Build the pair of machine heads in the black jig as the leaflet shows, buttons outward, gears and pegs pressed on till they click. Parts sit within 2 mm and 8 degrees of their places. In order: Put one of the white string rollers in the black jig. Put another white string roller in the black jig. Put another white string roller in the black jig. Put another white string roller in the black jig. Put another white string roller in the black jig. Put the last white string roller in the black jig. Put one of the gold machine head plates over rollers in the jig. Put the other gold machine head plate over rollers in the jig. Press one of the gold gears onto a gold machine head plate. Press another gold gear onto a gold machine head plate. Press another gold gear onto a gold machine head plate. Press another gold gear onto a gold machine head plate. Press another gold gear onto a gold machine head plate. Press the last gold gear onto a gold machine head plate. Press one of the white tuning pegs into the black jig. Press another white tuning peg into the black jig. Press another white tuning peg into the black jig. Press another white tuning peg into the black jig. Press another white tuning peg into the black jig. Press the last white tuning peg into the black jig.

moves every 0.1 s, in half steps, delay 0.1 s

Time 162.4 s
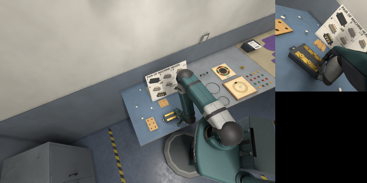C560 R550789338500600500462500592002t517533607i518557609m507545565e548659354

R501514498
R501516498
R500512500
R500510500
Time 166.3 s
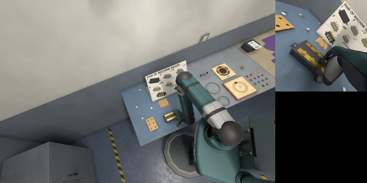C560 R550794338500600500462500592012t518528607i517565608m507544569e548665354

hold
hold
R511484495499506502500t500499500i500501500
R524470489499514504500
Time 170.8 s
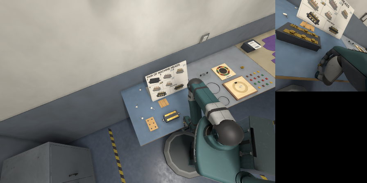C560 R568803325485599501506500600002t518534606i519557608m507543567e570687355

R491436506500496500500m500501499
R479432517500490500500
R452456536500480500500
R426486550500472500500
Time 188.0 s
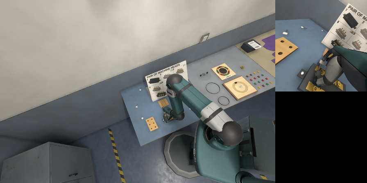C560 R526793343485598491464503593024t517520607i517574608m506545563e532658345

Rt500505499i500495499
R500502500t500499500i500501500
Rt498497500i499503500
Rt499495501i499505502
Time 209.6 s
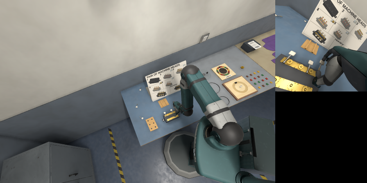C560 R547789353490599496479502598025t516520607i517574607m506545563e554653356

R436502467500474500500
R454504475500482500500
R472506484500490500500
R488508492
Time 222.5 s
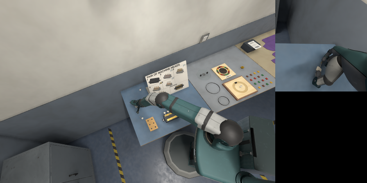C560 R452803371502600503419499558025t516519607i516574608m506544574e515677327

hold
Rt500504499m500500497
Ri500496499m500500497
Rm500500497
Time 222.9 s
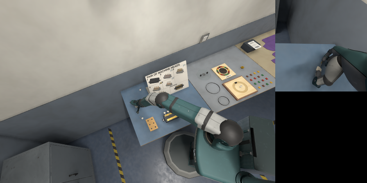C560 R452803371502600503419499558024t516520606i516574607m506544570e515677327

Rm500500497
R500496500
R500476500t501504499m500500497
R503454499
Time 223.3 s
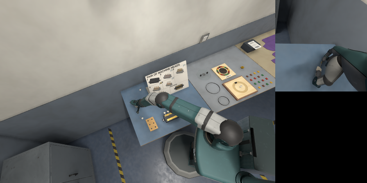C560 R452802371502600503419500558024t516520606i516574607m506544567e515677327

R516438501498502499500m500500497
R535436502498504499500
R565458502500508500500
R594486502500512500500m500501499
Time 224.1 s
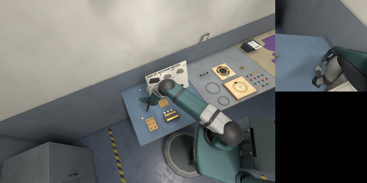C560 R480789371501600503427498568024t517520606i516574607m506545563e520653334

R606502481498514499500
R605502478498516499500
R606502474500516500500
R604500470500516500500
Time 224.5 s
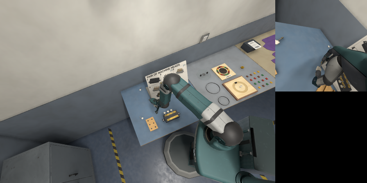C560 R503789366501600503435498576024t517520606i516574607m506545563e527649340

R601500464500516500500
R599502460500516500500
R596502456501516498500
R595502450501516498500
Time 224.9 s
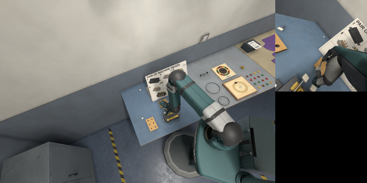C560 R525789357500600503445498583024t517520606i516574607m506545563e534650346

R591500445500516500500
R589502441500516500500
R580502440502516501500
R572502442502516501500
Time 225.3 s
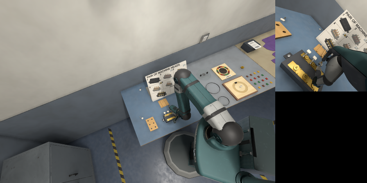C560 R546789343500600504457497590024t517520606i516574607m506545563e546658353

R554504454500512500500
R534506470500508500500
R517508485
R506510494
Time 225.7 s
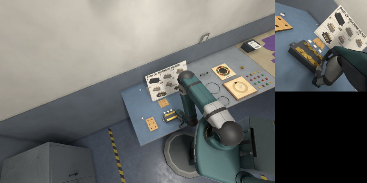C560 R554790336500600504463496593024t517520606i516574607m506545563e551664355

hold
R502502501498500499500
hold
R500500500
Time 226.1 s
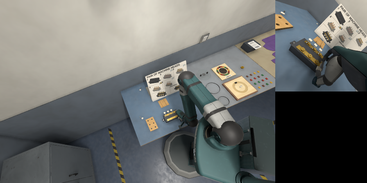C560 R555791336501600503463497593024t517520606i516574607m506545563e551666355

hold
R500506500501498498500
R500510500501496498500
R500510500
R500508500
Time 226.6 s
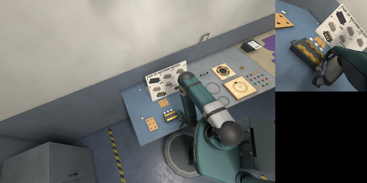C560 R555792336502600504462497592024t517520606i516574607m506545563e551667355

R498506499500498500500
hold
R497502498
R494502498498498499500
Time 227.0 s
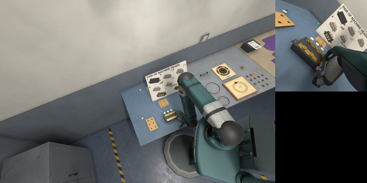C560 R554793336502600504461497592024t517520606i516574607m506545563e551668355

R494504498
R497502498500498500500
R501500498
R503500499500502500500
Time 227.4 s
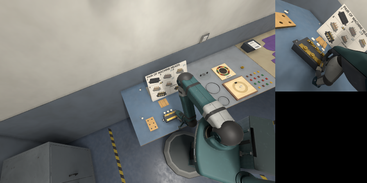C560 R554794335502600504460497592024t517520606i516574607m506545563e550668354

hold
R502500501
hold
hold
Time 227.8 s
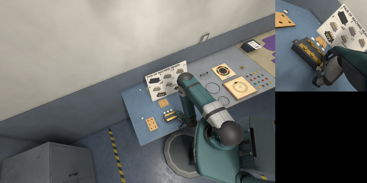C560 R554794335502600504461497592024t517520606i516574607m506545563e550668354

R500504500t500505499i501494499
R500506500t500511497i502489496m500500501
R500508500t501517495i503483494
R500512500
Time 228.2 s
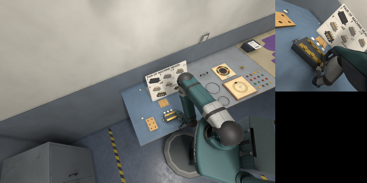C560 R554794336502600504461497592024t517520606i517574607m506545564e550669354

R500516500m500500499
R500518500
R501516498
hold
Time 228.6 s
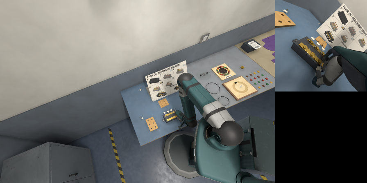C560 R554795336502600505461496592024t517520607i517574605m506545563e551669354

hold
hold
R500508500
R500500500
R502494501
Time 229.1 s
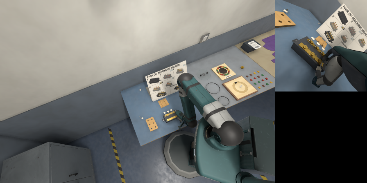C560 R554794336502600504461497592024t517520607i517574606m506545563e550669354

R502490501
R500492500
R500496500
hold
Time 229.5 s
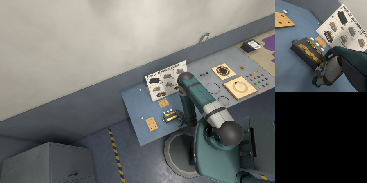C560 R554793336502600504461497592024t517520607i517573608m506545563e551667355

hold
R500504500
R500510500t501514496i502487495
Rt500505499i500495499
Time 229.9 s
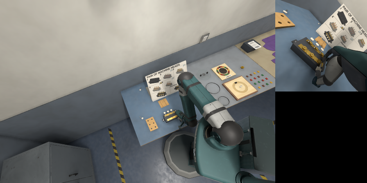C560 R554793336502600504461497592024t517520607i517573608m506545563e551667355

Rt500499500i500501500
R500502500t499497500i500503500
Rt498495501i500506501
Rt498494502i499507502m500499505
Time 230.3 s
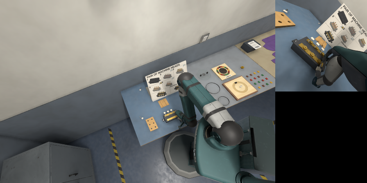C560 R554794336502600504461497592026t517519607i517574607m506545563e551668354

Rt500497501i499504501m500498507
Rt500499500i499501500m500499508
Rm500500506
Rm500501504
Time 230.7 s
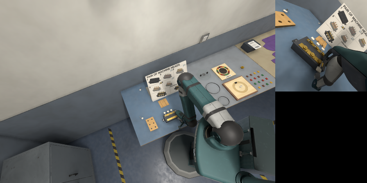C560 R554794336502600504461497592033t516514608i516580609m506543571e551668354

Rt500501500
hold
Rm500500501
R500496500
R500478500
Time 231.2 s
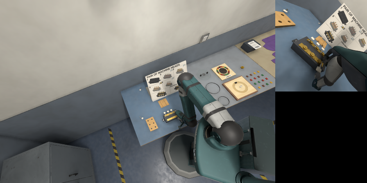C560 R554794336502600504461497592032t516515608i516580609m506544574e551668354

R493458503500498500500t500497504i500504508
R466458516497490501500t500493512i499512517
R434472528496482499500t498488515
R412484531494476498500i500506507
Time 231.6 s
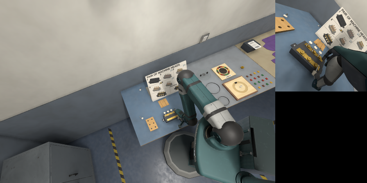C560 R551787337502600503458498591038t516512613i515586619m506544574e548660354

R403492527492476497500t501495505i501500501
R399496519494476498500t502500501
R396496513494476498500t501499500
R394496504494476498500
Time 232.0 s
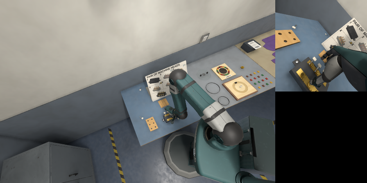C560 R531785343503600499442503581050t516503625i515592625m506544574e534648345

R394498497495476497500
R396498491495478497500
R396496484494480498500
R397496478496480499500
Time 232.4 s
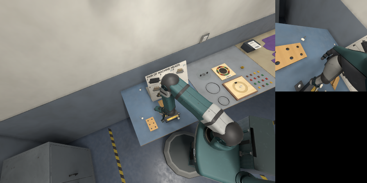C560 R508785343507600496429508570051t515502624i515592625m506544574e522642335

R399498472497480498500
R412506470497482498500
R429516473497486498500
R456526480498492499500
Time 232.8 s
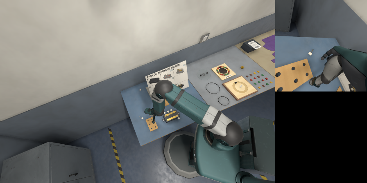C560 R487785338509599494419511558051t515501624i515592625m506544574e513642324

R479528488500496500500
R494522494
R498514499
hold
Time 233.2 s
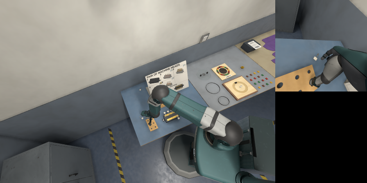C560 R481791335511599493417513554051t515501624i515592625m506544574e510648321

hold
hold
R500516500
R498532499
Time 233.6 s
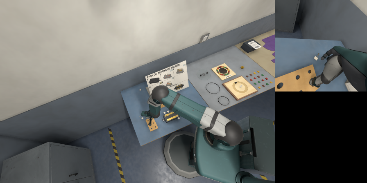C560 R481791335510599493417512554051t515501624i515592625m506544574e510648321

R494530494500498500500
R490516486500496500500
R489506481500494500500
R487502480500494500500
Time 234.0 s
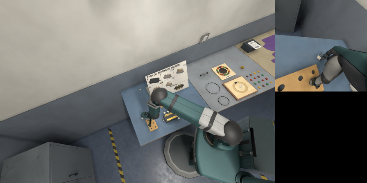C560 R480797333511599493416513552051t515501624i515592625m506544574e508654320

R489500483500496500500
R492500487500496500500
R496500492
hold
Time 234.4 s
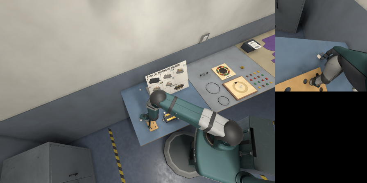C560 R478797330511599494414513549051t515501624i515592625m506544574e507654318

hold
hold
hold
R498482503501502503500t501505496i500492491
R493470507499506504500t500507493i500489485
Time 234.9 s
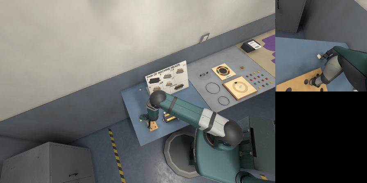C560 R478797330511599494414512550051t515502624i515591625m506544574e507654318

R479484510496514509500t500506493i500496492
R465506513493522517500t499503494i500498493
R458516513494524520500t500505492i500499498
R461518512492522519500t500505499i501495498m500500499
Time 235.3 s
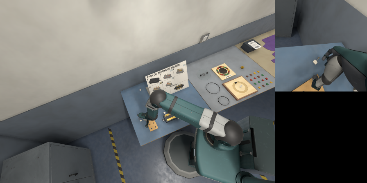C560 R470795333498599489421505561037t515510615i515581612m506544574e507654318

R467514510495518516500t500501498i500499499m499500500
R476510508497512512500t500502499i500498499m499500500
R485508505497508508500t500506497i500495498m500500498
R491504503498506506500t500500499i500500499m501500500
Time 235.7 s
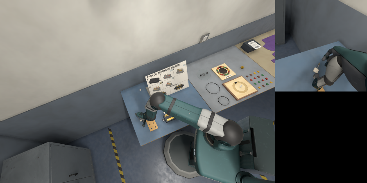C560 R465798334488598486427501569033t515513613i516579611m506544574e507659317

Rt500499497i500503500
R500500500
Rm500500501
hold
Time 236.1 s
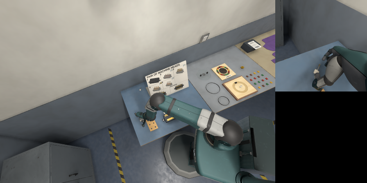C560 R464798334486598486428500570033t515514609i516580611m507544574e506660317

R500502500
R500508500
R500514500
R500518500
R500520500
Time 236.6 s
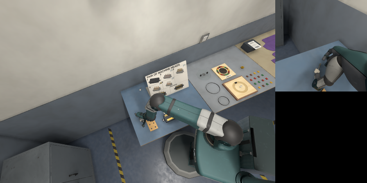C560 R464800334486598486428500570033t515514609i516580611m507544574e506662317

R500516500
R500510500
R500506500
hold
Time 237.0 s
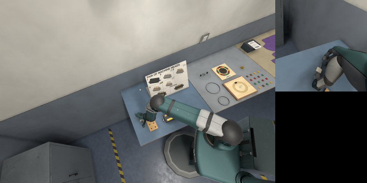C560 R464803334486598486428500570033t515514609i516580610m507544574e507665317

hold
Rt501505498i501495497
hold
Rt501505498
Rt500503499i500495500
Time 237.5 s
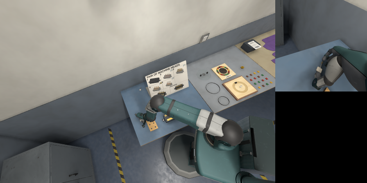C560 R464803334486598486428500570028t516517607i516577608m507544574e507665317

Rt500505499i500495500
Rt500501500i499500500
Rt500501500i500499499m500500499
Rt500502499i500497498m500500497
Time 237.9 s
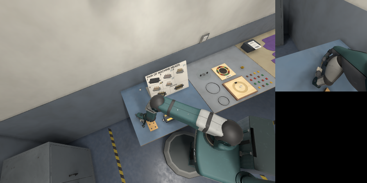C560 R464803334486598486428500570025t516519607i516575608m507544574e507666317

hold
Rt500503499m500500497
Ri500496500m500500497
Rt500504499m500500497
Rm500500497
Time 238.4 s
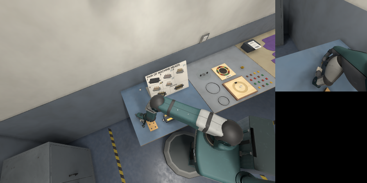C560 R464803334486598486428500570024t516520606i516574607m507544570e507666317

R500488500m500500497
R500466500
R508446503i501495498m500500497
R521434504500502500500
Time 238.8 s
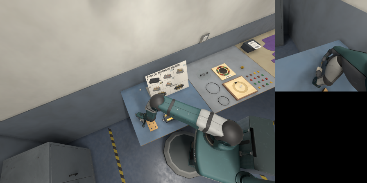C560 R464800334486598486428500570024t516520606i516574608m507544567e506662317

R547446509500506500500
R578474516501510498500m500501498
R597494516501514498500
R605500512500516500500
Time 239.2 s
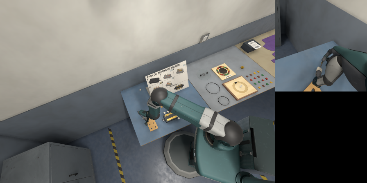C560 R474789336486598488432499573024t516520606i517574608m507544564e509651321

R605502507500516500500
R606502503501516498500
R605502497503516499500
R605502493503516499500
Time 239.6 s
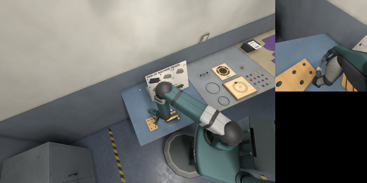C560 R500789338484598490442499582024t516520606i517574608m507545563e518652332

R605502486501516498500
R604500480501518498500
R600500475501518498500
R593502472503516499500
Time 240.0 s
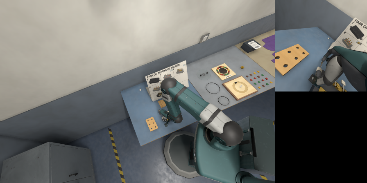C560 R520789335484598493452498588024t516520606i517574608m507545563e524656339

R575504473503514499500
R552506479501510498500
R529508488500506500500
R512510496500504500500
